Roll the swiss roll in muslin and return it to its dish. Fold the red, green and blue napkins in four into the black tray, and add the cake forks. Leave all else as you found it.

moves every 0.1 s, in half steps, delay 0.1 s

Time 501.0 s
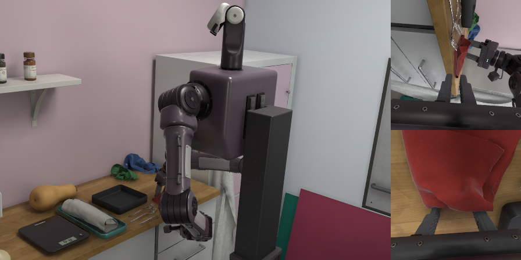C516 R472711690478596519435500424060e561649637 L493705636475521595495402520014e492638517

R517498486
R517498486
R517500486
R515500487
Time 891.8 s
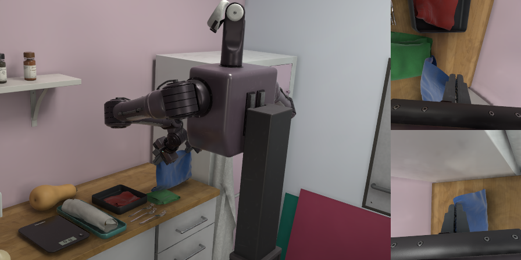C516 R498669726472572564567562459002e599605698 L463672689458574552440434545002e436596604

R516514484497502495500 L515512482497502495500
R514514485497502495500 L517512483494500495500
R516514484495502493500 L517512483494500495500
R515512487495502493500 L514512485497500495500
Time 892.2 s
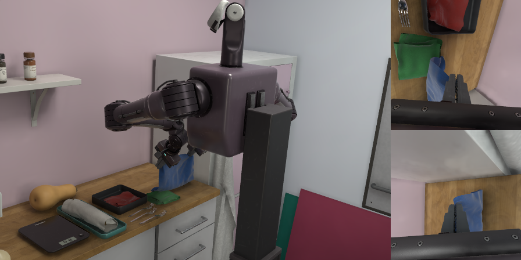C516 R501672723476575562568558456002e600606697 L466675686461578549437438548002e436599603

R515512487495502496500 L514512485497500495500
R512512486495500496500 L516512484495502493500
R511512485495500493500 L514512485495502493500e500502500
R514512485495502493500 L514512485497502492500e497498500
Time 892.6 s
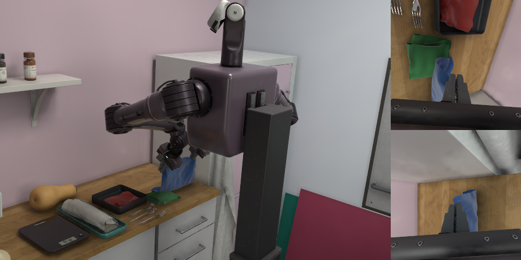C516 R504675721479578559570554454002e601609694 L470678683465581547435442550002e437601602

R514512485495502493500 L516512484497502492500
R514514485494502492500 L514514485496502491500
R514514485494502492500 L514514485498502490500
R512512486495502493500e497522485 L514512485499500491500
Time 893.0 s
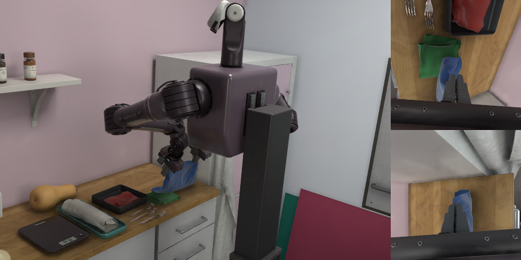C516 R507678718484582556572548450002e601616689 L473682681471584546432448552002e436601601

R512510486497502495500 L512512486499502491500
R510508490495502496500 L512510489499502491500
R510508490495500496500 L510508490498502494500
R507506493498500497500 L507504493499500496500
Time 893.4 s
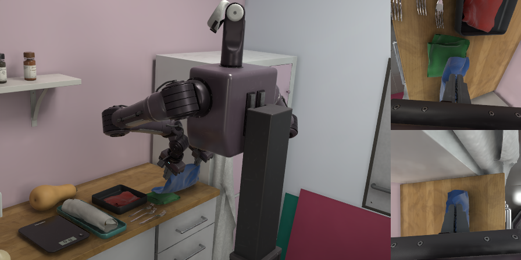C516 R509680716488584553573544448002e601620684 L475684679477586545430453553002e435602599

R504502495 L504502492
R502500496499500498500 L501500494499500498500
L500500497
hold
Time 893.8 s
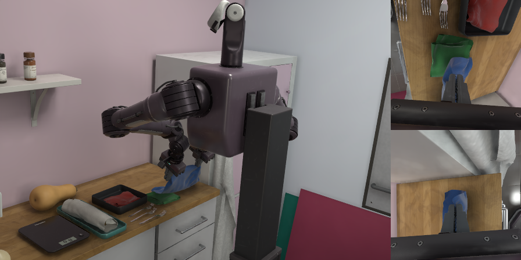C516 R510681715489585552574542447002e601622682 L476685678478587544429455554002e435603599

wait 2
R499498498
R497500500500502497500 L497500500
R498502501499502496500 L496500501500502497500
R497502502498502494500 L495500503499502496500
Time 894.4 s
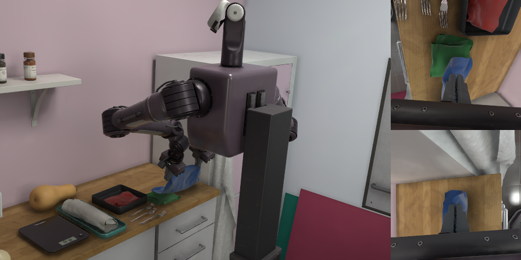C516 R510682716490585552574541447002e600624681 L476685678478587544429455554002e435603599

R495502503497502492500 L493502505498500494500
R495504503494502492500 L493502505498500494500
R496506505495502489500 L493502505497502495500
R495506506495502489500 L491502509497502495500
